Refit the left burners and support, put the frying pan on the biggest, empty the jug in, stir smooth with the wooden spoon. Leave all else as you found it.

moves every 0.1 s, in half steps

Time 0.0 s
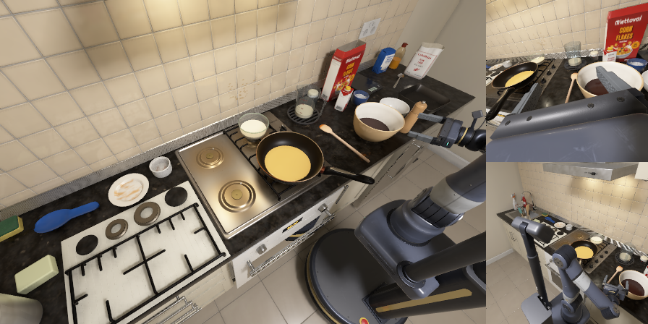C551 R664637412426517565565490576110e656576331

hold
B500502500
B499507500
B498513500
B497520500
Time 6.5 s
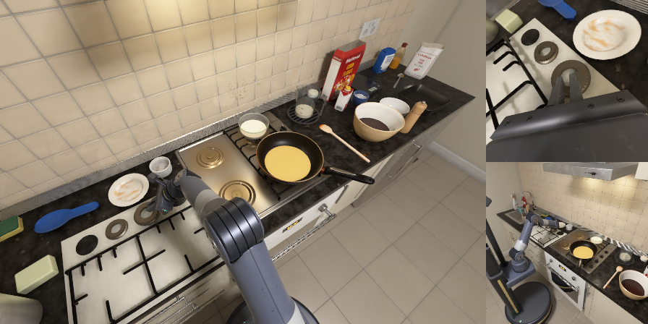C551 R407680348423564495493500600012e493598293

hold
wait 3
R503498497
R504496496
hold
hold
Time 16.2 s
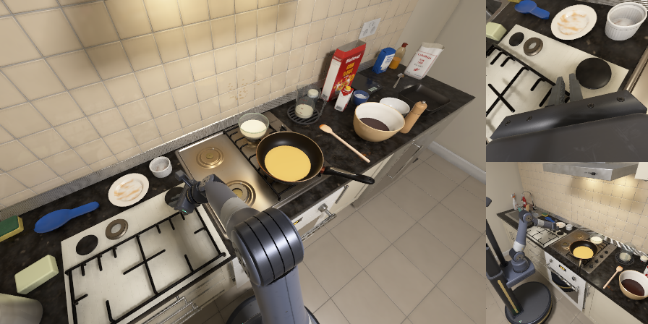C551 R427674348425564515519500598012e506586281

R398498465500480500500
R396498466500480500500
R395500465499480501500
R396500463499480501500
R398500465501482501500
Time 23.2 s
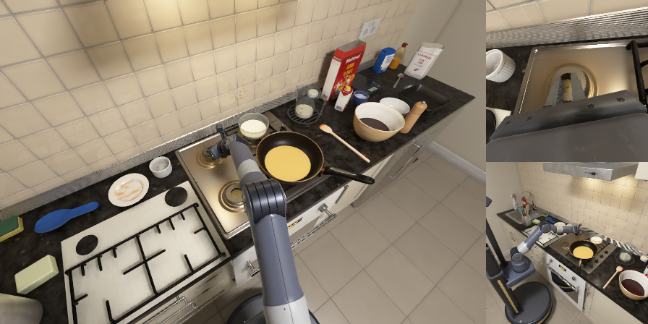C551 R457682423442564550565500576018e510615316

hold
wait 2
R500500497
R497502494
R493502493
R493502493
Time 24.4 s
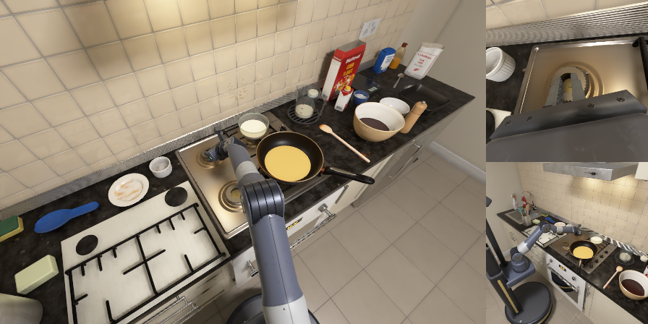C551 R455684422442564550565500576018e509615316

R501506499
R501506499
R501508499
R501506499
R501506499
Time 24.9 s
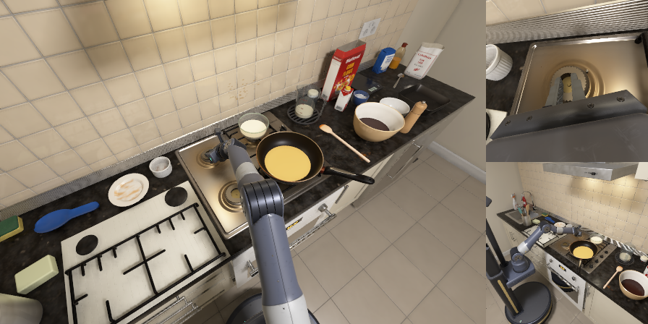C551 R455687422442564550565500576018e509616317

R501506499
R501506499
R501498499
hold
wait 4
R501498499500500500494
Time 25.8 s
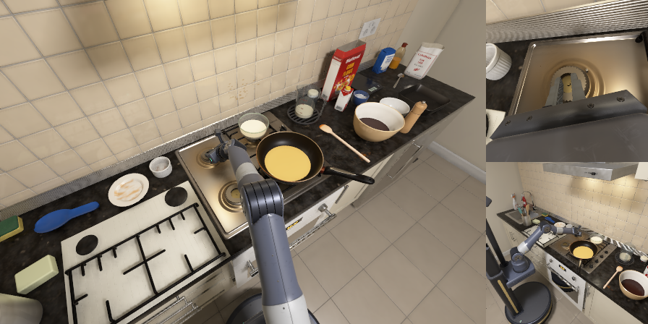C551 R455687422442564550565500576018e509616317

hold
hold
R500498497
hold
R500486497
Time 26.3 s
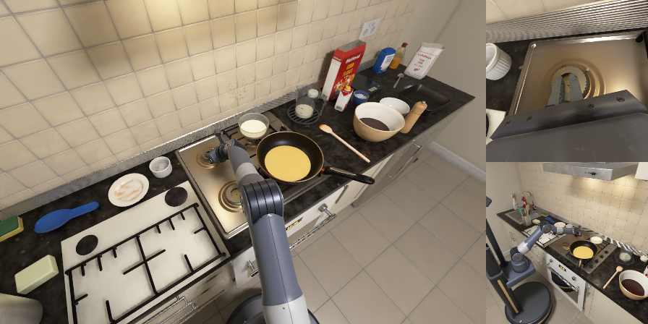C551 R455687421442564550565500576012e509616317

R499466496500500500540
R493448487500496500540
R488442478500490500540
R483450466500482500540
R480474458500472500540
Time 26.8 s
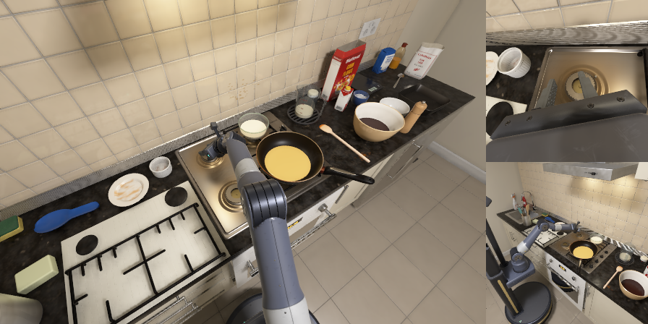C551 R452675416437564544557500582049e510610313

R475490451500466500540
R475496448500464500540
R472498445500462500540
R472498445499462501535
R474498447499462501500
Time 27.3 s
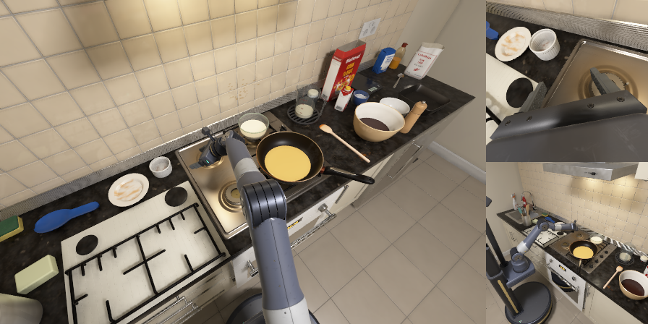C551 R445675402426564520526500597094e509610313

R475498445499462501500
R477498444500462500500
R478498445500462500500
R477498447499462501500
R477498447499464501500
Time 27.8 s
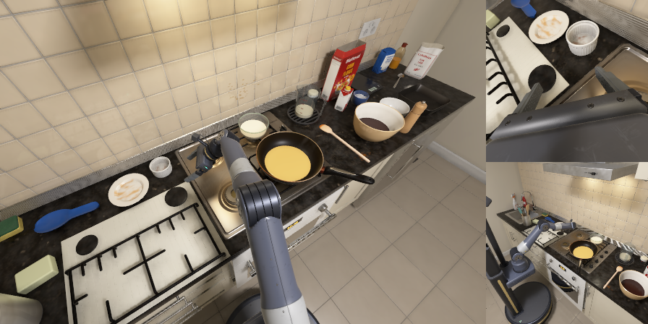C551 R438675387424564493490500600106e507613314

R478498445500464500500
R478498445500462500500
R481500448499464501500
R481502448499466501500
R482514452500470500500
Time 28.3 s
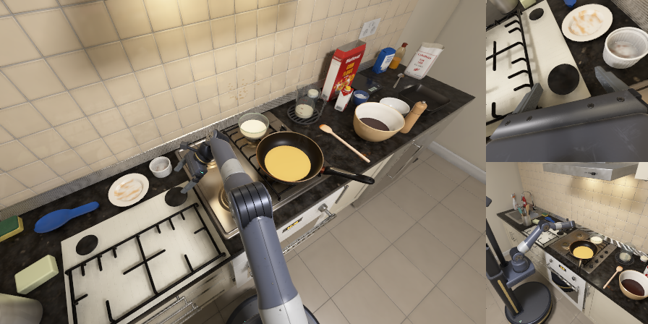C551 R432676373431564468458500591106e502616315

R484530459500478500500
R488540469500488500500
R494540480500494500500
R497528489
hold
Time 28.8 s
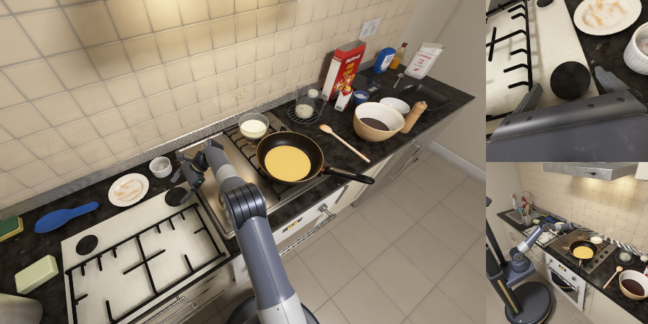C551 R429685367434565462450500587106e498619316

hold
hold
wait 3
R489510492
R476522488
R480526489
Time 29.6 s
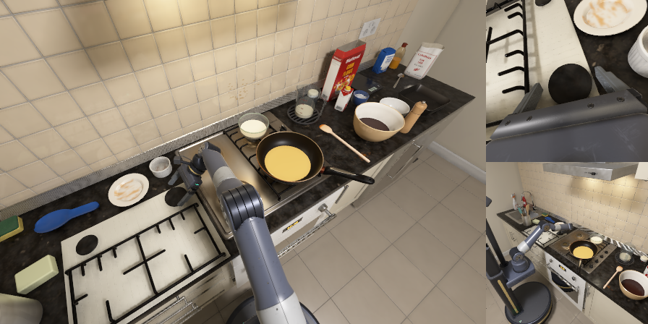C551 R425688366434565462450500587106e497620316

R491522494
R497512497
hold
hold
R503498497500500500481
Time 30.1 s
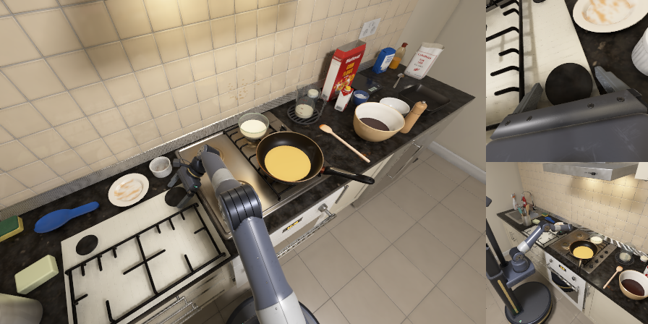C551 R425690365434565462450500587106e496621316

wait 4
R503498500500500500493
R503498500500500500504
R501498499
hold
hold
hold
R504478499
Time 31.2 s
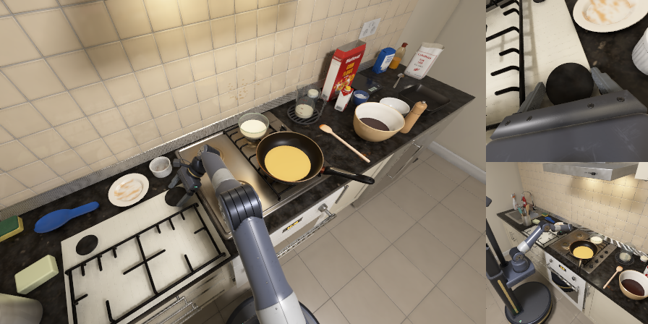C551 R425690365434565462450500587093e496621316

R508456500
R521434501501506501500
R534426500501512501500
R548440499500522500500
R558468501499528499500
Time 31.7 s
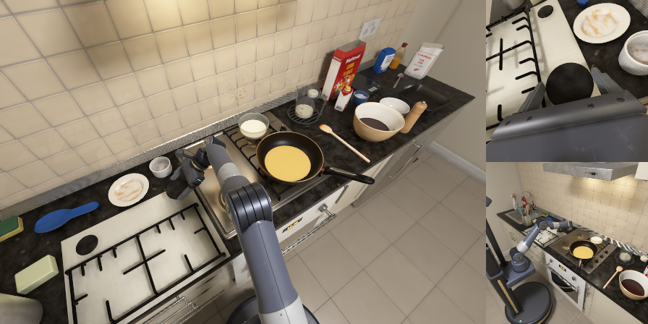C551 R432675365430565469459500591093e502609310

R565484502500534500500
R568494502500536500500
R569498503500536500500
R569498503500538500500
R569498500500536500500
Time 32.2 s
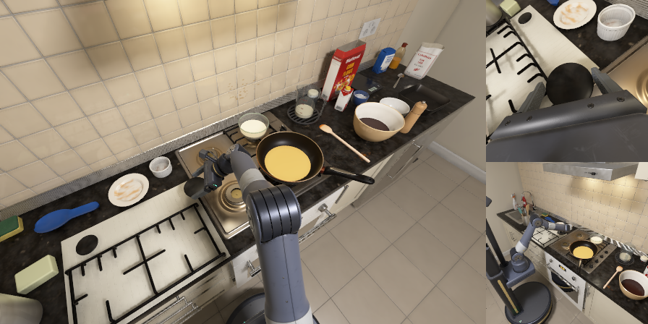C551 R450674367424564494492500600093e514596299

R569498500501536499500
R569498503501538499500
R572498503499538499500
R572498503499536499500
R571498502500536500500
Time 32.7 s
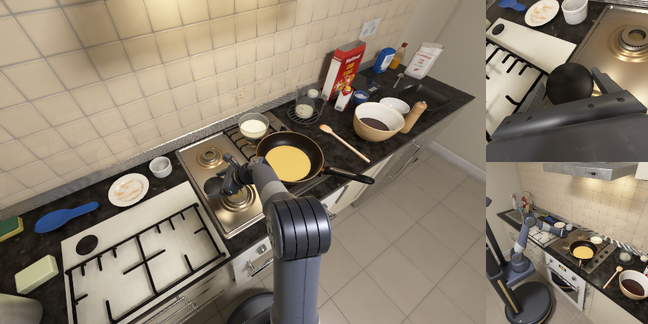C551 R470674368427565521527500596093e522587288

R568500502500536500500
R568504502500534500500
R558520501501526499500
R548534499501518499500
R531540500500510500500
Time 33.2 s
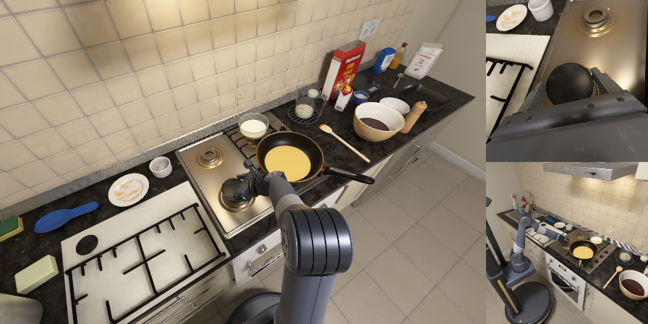C551 R486678368435564540552500585093e527584282

R518536498
R508520500
R504506499
hold
hold
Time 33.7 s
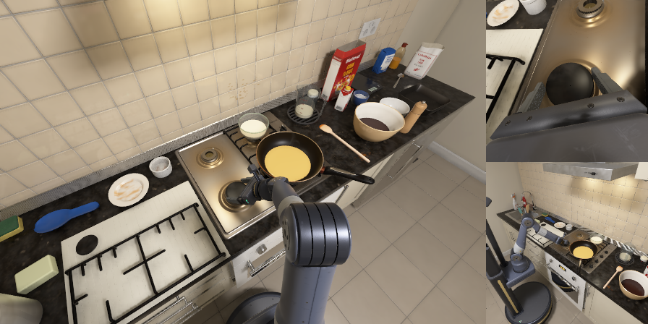C551 R489683369436564541554500584093e528586285

hold
R499500499
R499502499
R499506499
R500506500
R501506499
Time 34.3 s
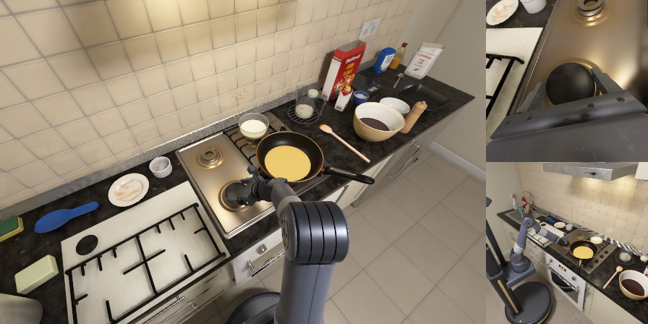C551 R489685369436564541554500584093e527586286

R501506499
R501508499
R500508500
R501506499
R501506499
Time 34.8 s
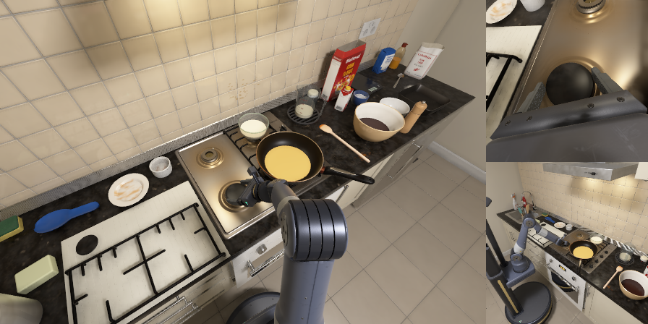C551 R489687369435564541554500584093e527587288

R501506499
R501498499
hold
hold
hold
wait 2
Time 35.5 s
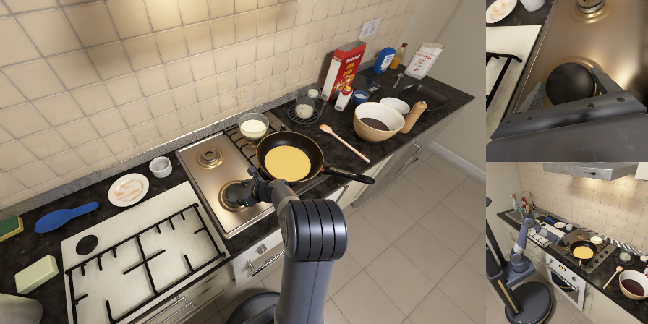C551 R489687369436564541554500584093e527587287

R500500500500500500513
hold
hold
hold
R500488497
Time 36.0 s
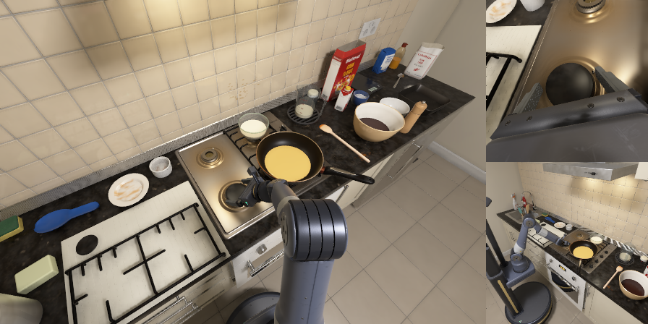C551 R489686369436564541554500584106e527587288

R497470497
R484454493500498500479
R467446488500494500500
R445454480500490500500
R422474471500482500500
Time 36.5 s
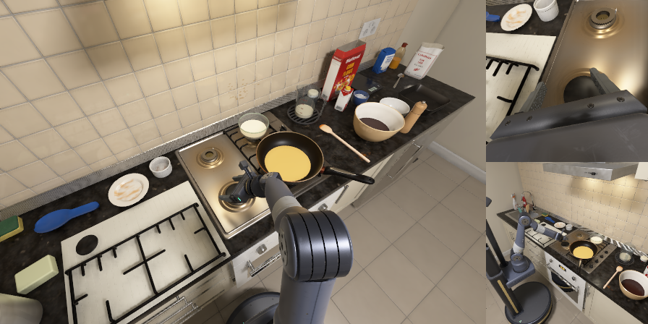C551 R479675365433565537549500587085e525583280

R408490466500478500500
R402498463500476500500
R400500462500476500500
R400500462500476500500
R400498462500474503500
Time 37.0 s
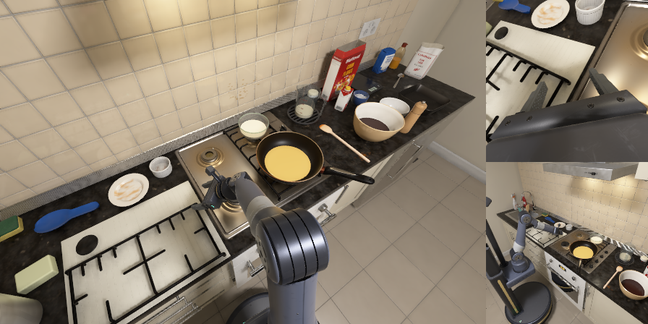C551 R451675355427565521528500596085e516584280

R402498463500474503500
R402500463500476500500
R400498462500476500500
R403498462499476501500
R403498462499476501500
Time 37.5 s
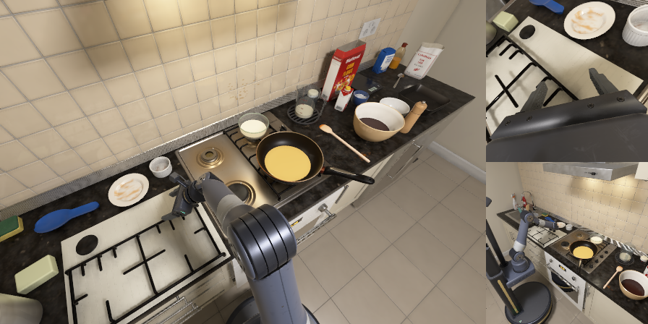C551 R424675345424565503505500600085e505588283

R400498462501476501500
R403498462501476501500
R405498463500476500500
R406498465499476501500
R405500463499476501500
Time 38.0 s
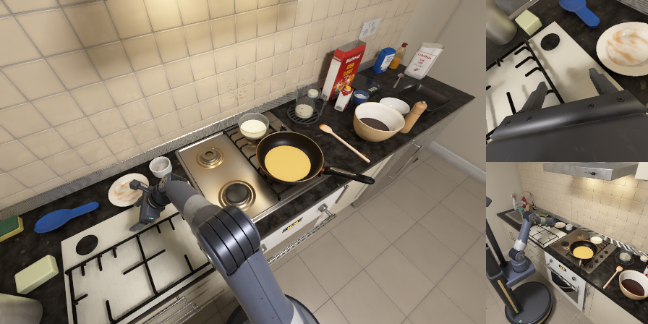C551 R396675334425565486482500598085e491595287

R406500462501476501500
R403498462501476501500
R405498463499476501500
R406500465499476501500
R410504466501478501500
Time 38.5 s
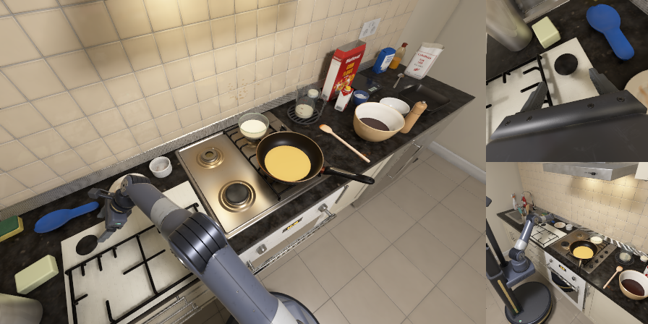C551 R370675324430565469460500591085e474610290

R422514469501482501500
R442528477499488501500
R463536486499494501500
R480536492
R491524494
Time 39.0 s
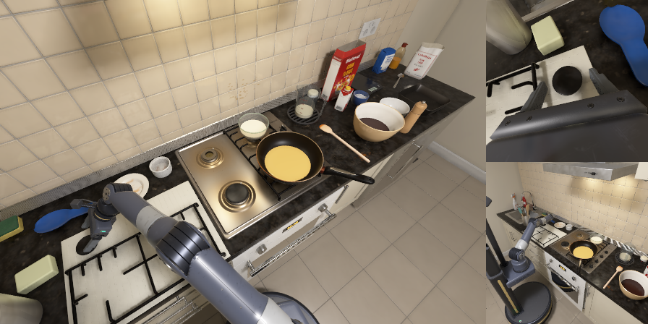C551 R357684319433565463452501588085e463625292

R499510499501500501500
hold
hold
R503498500
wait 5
R506496500
hold
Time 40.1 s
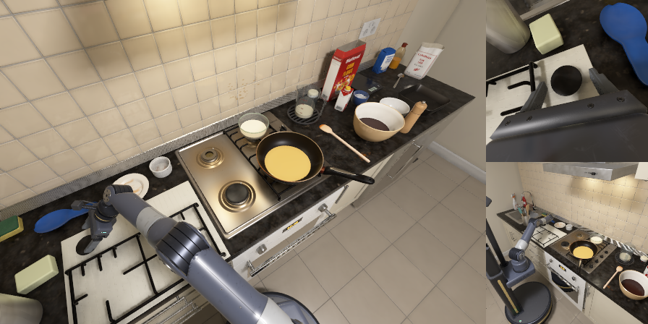C551 R357685319433565464452500588085e462626292

R503498500
hold
R500500497
R491506489
R484516482
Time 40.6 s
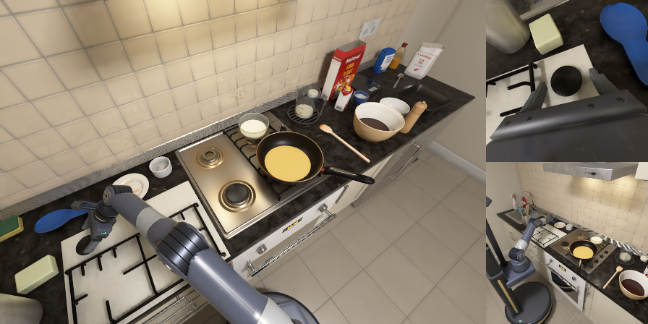C551 R356686319433565464452500588085e462626292

R488520483
R496518490
R499510496
hold
hold
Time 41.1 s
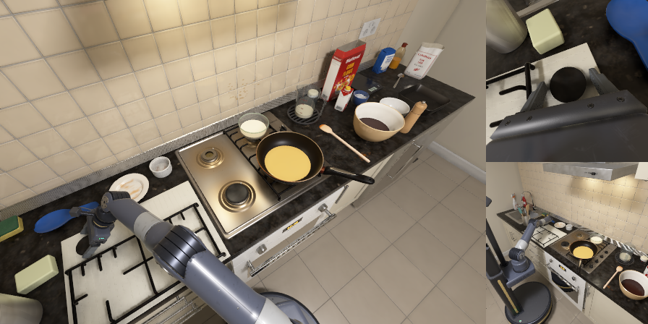C551 R354690316433565464452500588085e460629291

R504498499500500500481
hold
hold
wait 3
R503496500500500500494
hold
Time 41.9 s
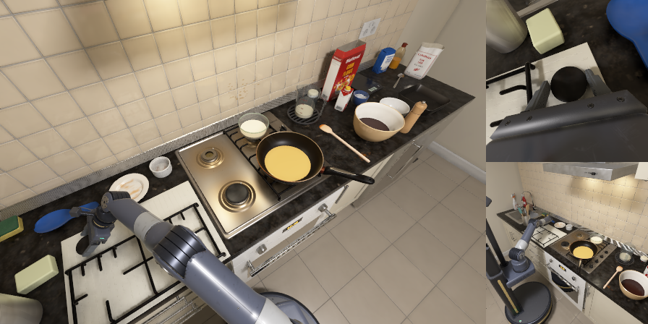C551 R354690316433565464452500588072e460628291

hold
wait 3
R504478501
R509456506
R519436518501504501500
R532430531500508500500
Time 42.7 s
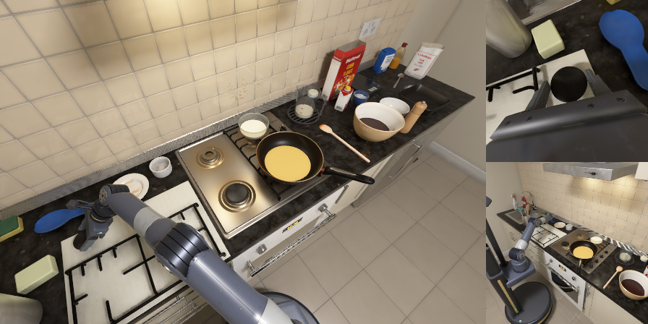C551 R356680319432565465454500589072e462624291

R550442549499514501500
R565466566500522500500
R573482574500526500500
R576492577500526500500
R577498578500526500500
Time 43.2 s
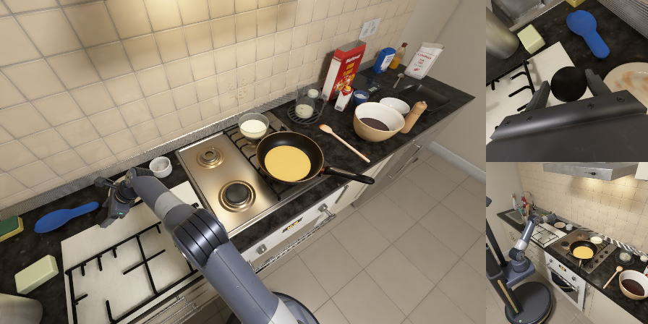C551 R374674338426564480474500597072e475612294

R577500578500528500500
R577498578500528500500
R579496580501528499500
R579498580501528499500
R576498577500526500500
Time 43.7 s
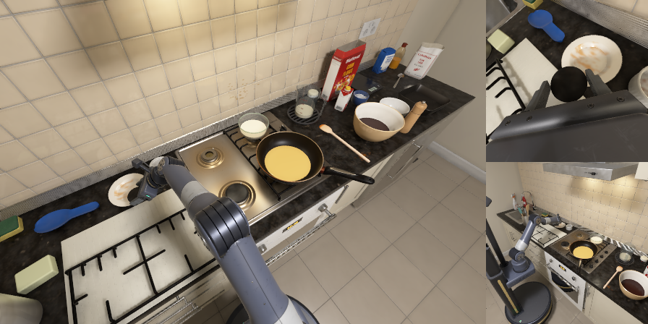C551 R395674360423564500500500600072e487605297

R576498577500526500500
R577498578500528500500
R579496577501528499500
R580498578501528499500
R577498578500528500500
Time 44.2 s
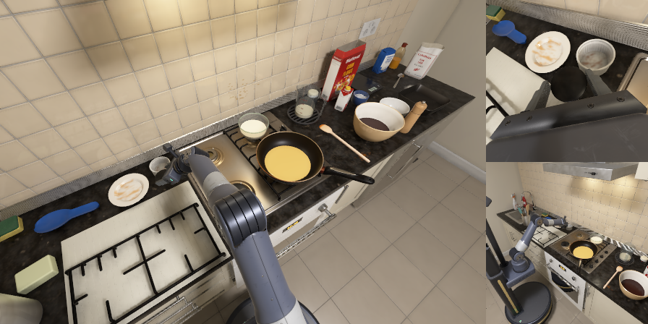C551 R416674382426565520526500597072e496604301

R579500580501528501500
R579498577500528500500
R580498578500528500500
R579498577501526499500
R580498578501528499500
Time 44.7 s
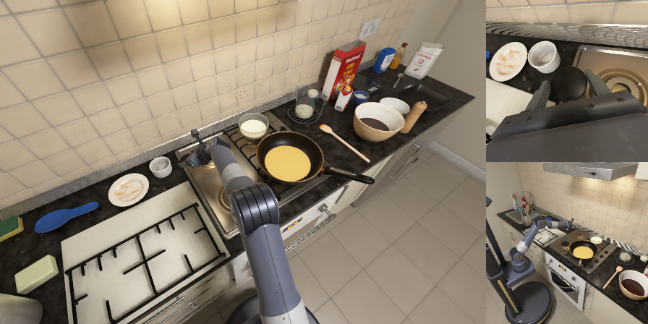C551 R438674404434565538550500587072e504606307

R579500577500528500500
R576506574500526500500
R562520557503520500500
R544534540503512500500
R527538524500506500500
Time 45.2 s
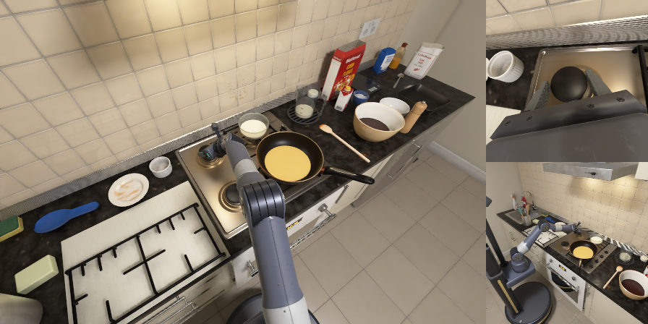C551 R454679421442564550565500576072e509612314

R516534513
R506518503
hold
hold
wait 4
R500500497
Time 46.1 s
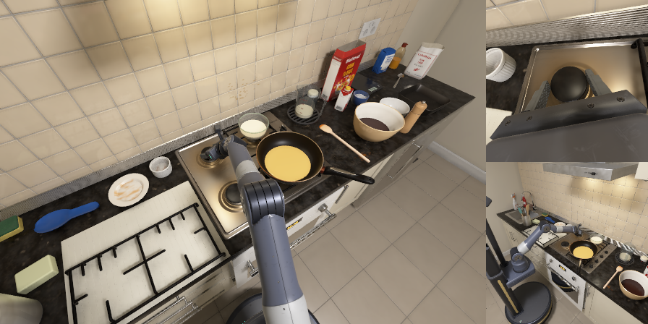C551 R455683422442565550565500576072e509615316

hold
R500498497
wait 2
R501500499
R503502497
R503504497
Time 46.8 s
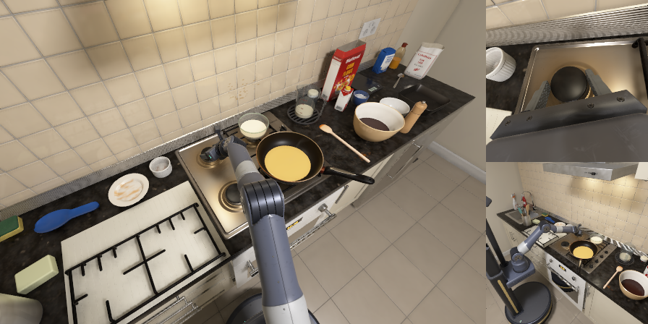C551 R455684421442565550565500576072e509615316

R501504499
R501506499
R501506499
R501506499
R501506499
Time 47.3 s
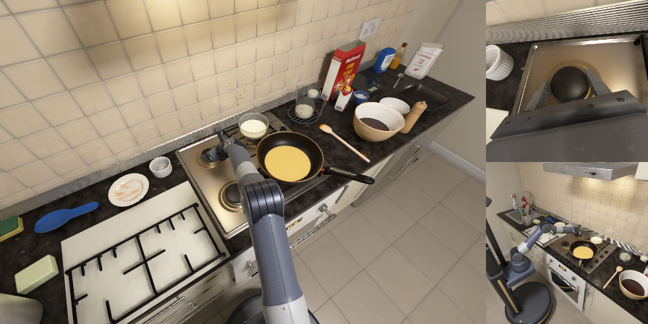C551 R455685422442565550565500576072e509616317

R501504499
R501506499
R501498499
hold
hold
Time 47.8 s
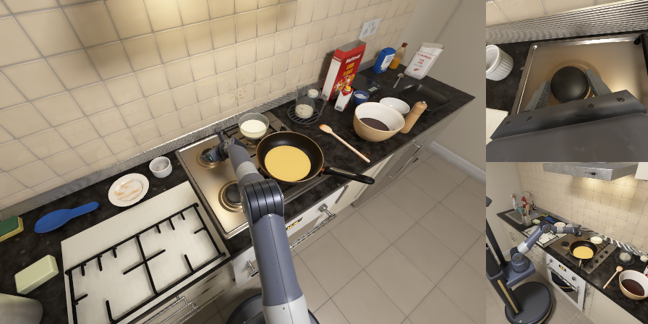C551 R455686422442564550565500576072e509616317

hold
hold
hold
R501498499500500500513
hold
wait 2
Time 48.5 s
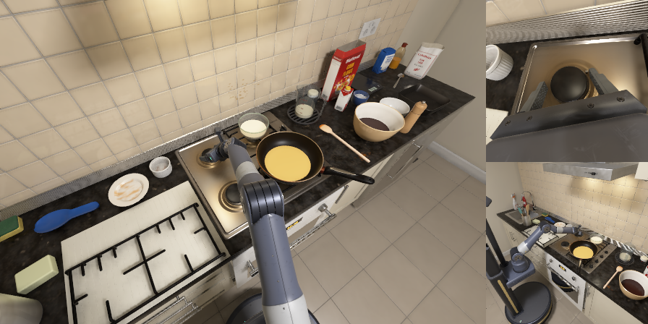C551 R455686422442565550565500576085e509616317

R500490497
R500472494
R498452484500502500460
R494436469500502500460
R487436448501502499460
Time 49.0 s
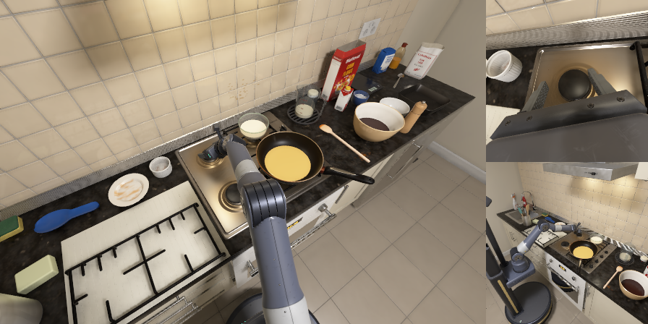C551 R455677418442564550566500575076e509610312

R481458422500504500460
R477478406500506500465
R475492400499508499500
R475498400499508499500
R476500401499506499500
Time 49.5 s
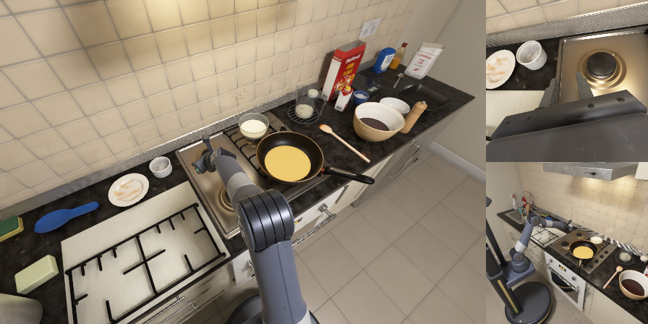C551 R448671394446565554570500571032e508593294

R480498414500504500500
R485498432500504503500
R484498439500504506500
R481496434503504508500
R481496428504506510500
